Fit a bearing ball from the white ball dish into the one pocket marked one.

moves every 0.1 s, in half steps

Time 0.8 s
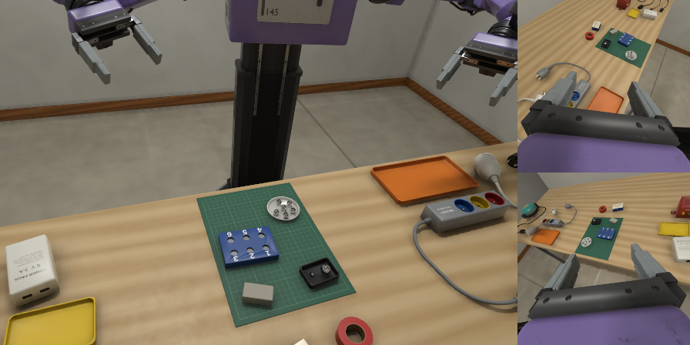C539 R453573403565551444430511429094e401577511 L609575412442556440432508573094e660550527

R615556487508508514500
R618558487508508514500
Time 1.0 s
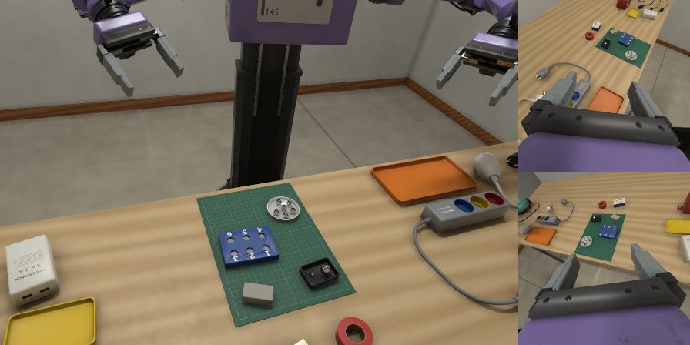C539 R463578402561555444428509431094e400575508 L609575412442556440432508573094e660550527

R618560487510508516497
R618562487510508516500
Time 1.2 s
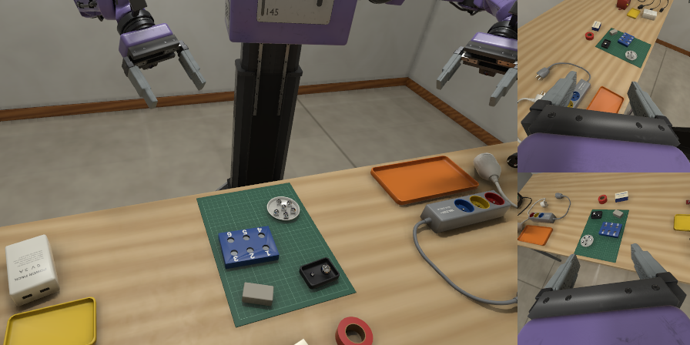C539 R473584401557560444426508433091e397570503 L609575412442556440432508573094e660550527

R618564487510508516491
R612564487508508514500
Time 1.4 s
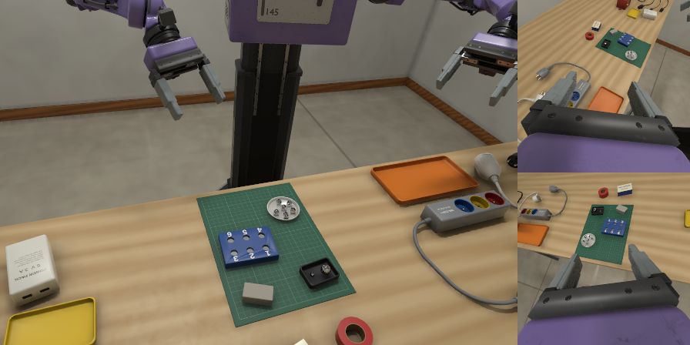C539 R483589399553564444424506435085e395561493 L609575412442556440432508573094e660550527

R604564487508508514500e532312345
R601568487508508514493e570328336
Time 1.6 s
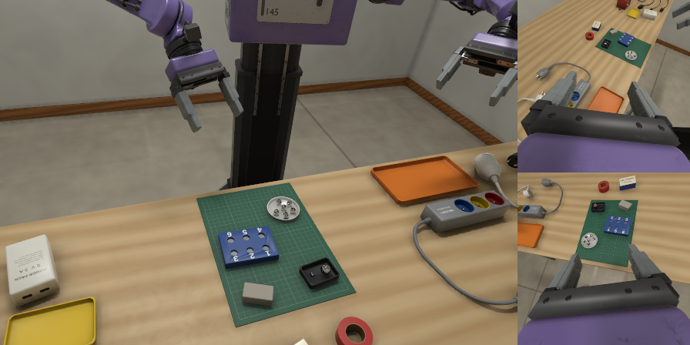C539 R491595398548568444422504438078e397545480 L609575412442556440432508573094e660550527

R608572488510508513500
R609574487510506513495
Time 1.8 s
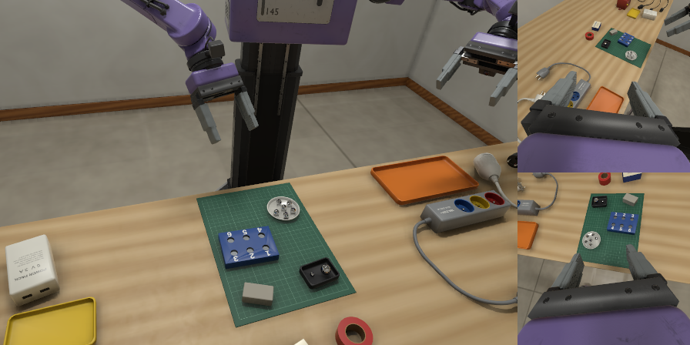C539 R500601397544571446420503440073e404532466 L609575412442556440432508573094e660550527

R605574485508506511500
R592572484507506510497
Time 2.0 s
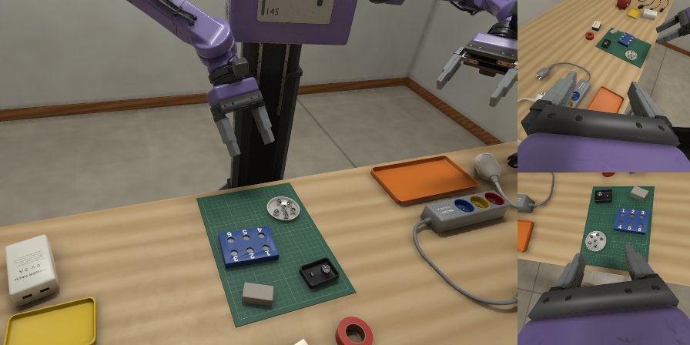C539 R509608396540575447419501441070e415528453 L609575412442556440432508573094e660550527

R578568483505504509500
R563560482503504506500
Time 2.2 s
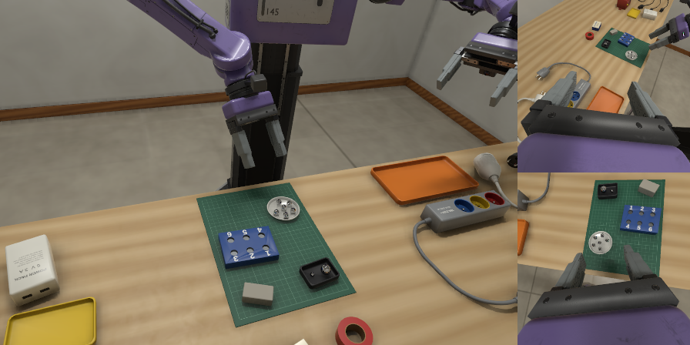C539 R515613394537577448419500442070e424528445 L609575412442556440432508573094e660550527

R548554481
R534546481
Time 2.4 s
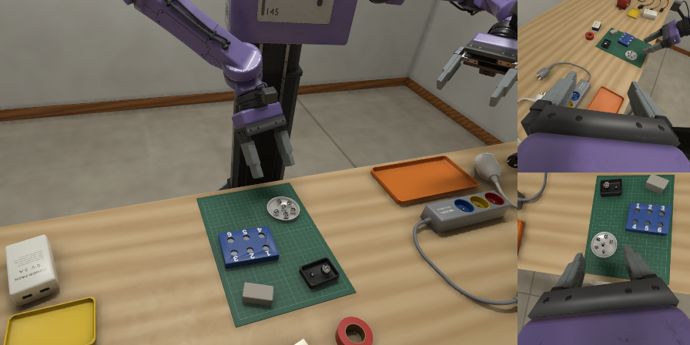C539 R519617393537577448418500443070e430530440 L609575412442556440432508573094e660550527

R523538484
R513526488
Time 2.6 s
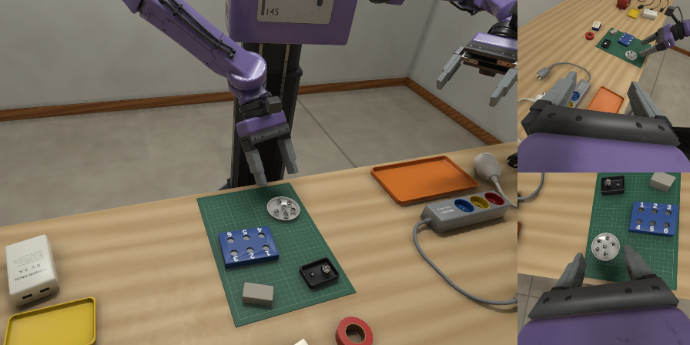C539 R521621391536577448418500443070e433532438 L609575412442556440432508573094e660550527

hold
hold
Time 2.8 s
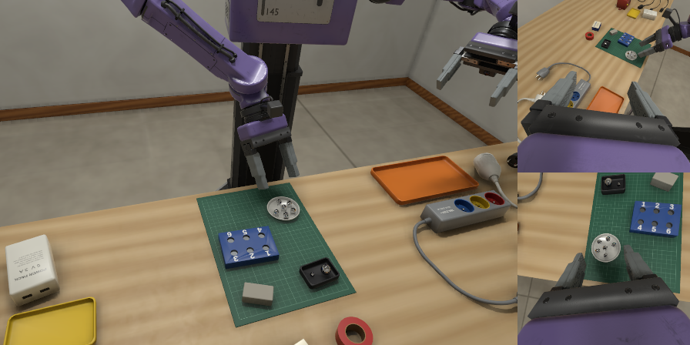C539 R522622391536577447418500443070e434534437 L609575412442556440432508573094e660550527

hold
R504506493500500500460
R509512486500500500460
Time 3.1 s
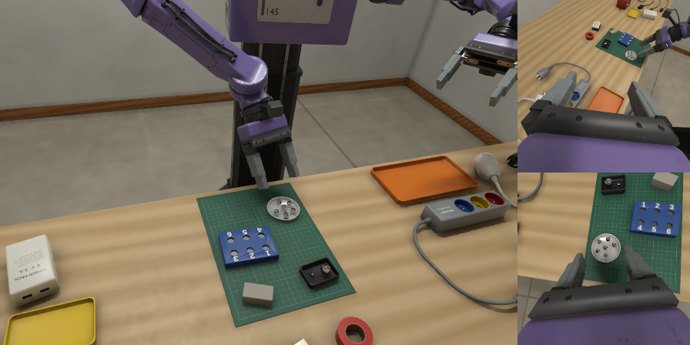C539 R522623390536577447418500443062e434534437 L609575412442556440432508573094e660550527

R513524479500500500460
R513530479500500500487
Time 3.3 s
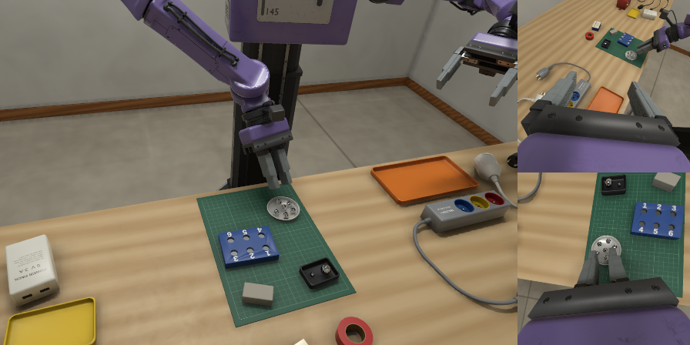C539 R523624389536577447418500443021e436535436 L609575412442556440432508573094e660550527

R509532483
R504532490
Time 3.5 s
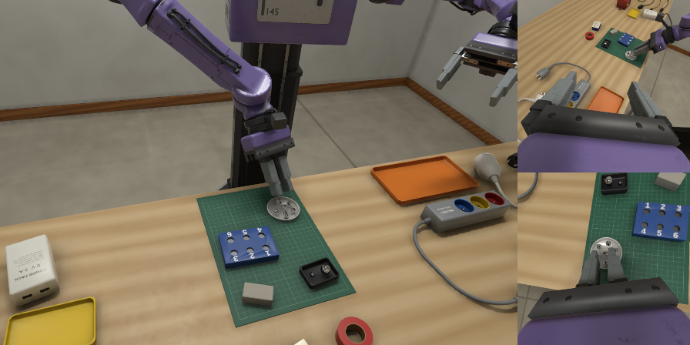C539 R524627387536577447418500443018e438537434 L609575412442556440432508573094e660550527

R502526496
R500522500
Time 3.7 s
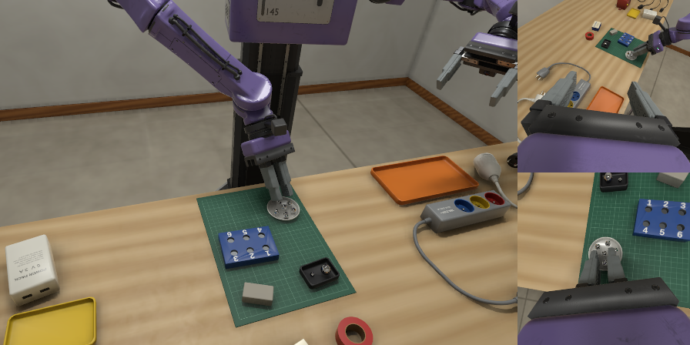C539 R524630386536577447418500443018e438539434 L609575412442556440432508573094e660550527

R501518501
R500514500
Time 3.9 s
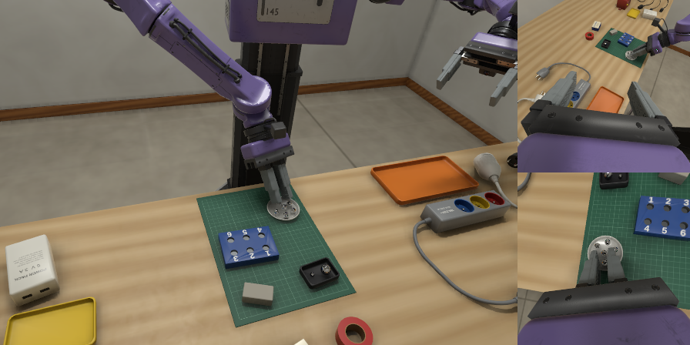C539 R524631387536577447418500443018e439540434 L609575412442556440432508573094e660550527

R500508500
R500504500
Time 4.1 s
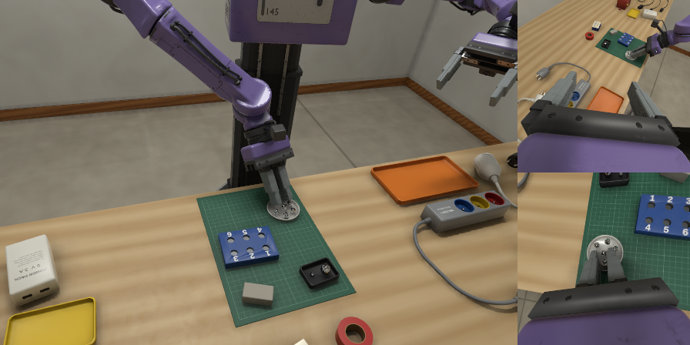C539 R524632386536577447418500443018e439541434 L609575412442556440432508573094e660550527

hold
R500502500
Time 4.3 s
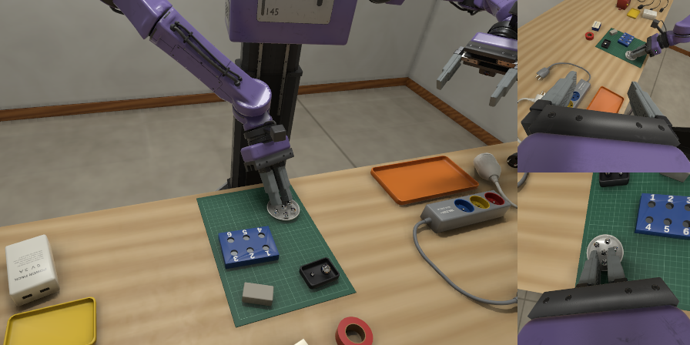C539 R524633387536577447418500443018e439541433 L609575412442556440432508573094e660550527

R500502500500500500490
hold
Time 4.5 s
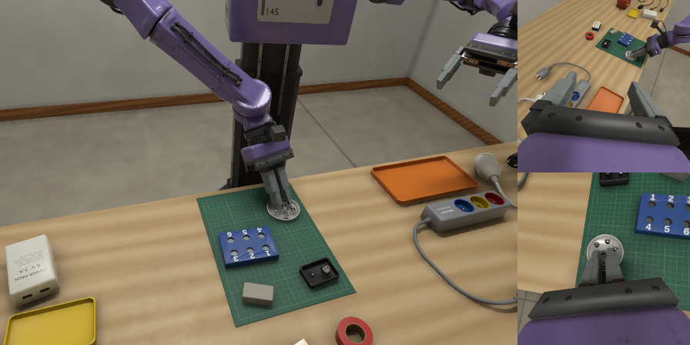C539 R524633387536577447418500443011e439541433 L609575412442556440432508573094e660550527

hold
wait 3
R500488500
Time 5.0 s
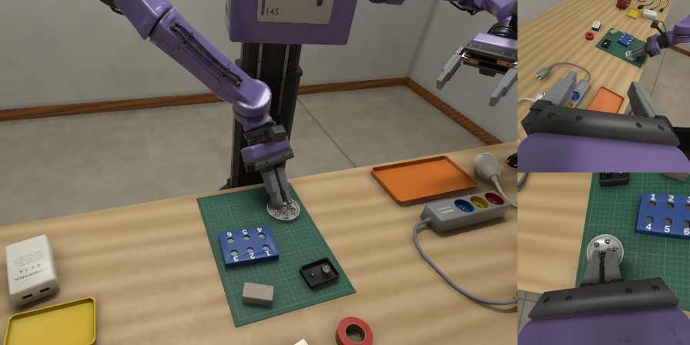C539 R524633387536577447418500443011e439541433 L609575412442556440432508573094e660550527

R497474497
R495460486
